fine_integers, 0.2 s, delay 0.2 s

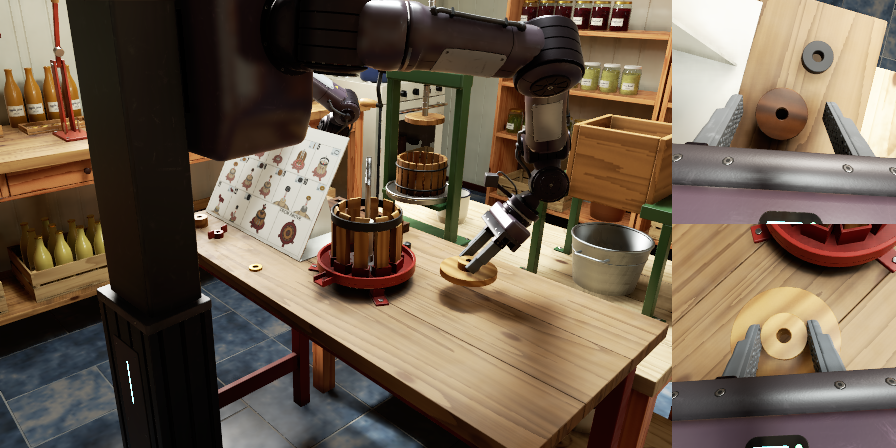R 431 -257 78, -45 45 -77, 70 71 0, 43. L 570 367 56, -5 51 -86, 100 10 0, 77. Base. Camera -487 -757 564, 67 64 -38, 69 -73 1
43125,-25659,7772,-9447,-22910,-3403,4326,56961,36669,5576,-18134,-20009,-4975,7748,0,0,0

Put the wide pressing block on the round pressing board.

42227,-20245,17957,-9411,-22866,-3403,3344,56922,36666,5592,-18144,-20021,-4964,7748,-11,12,-3
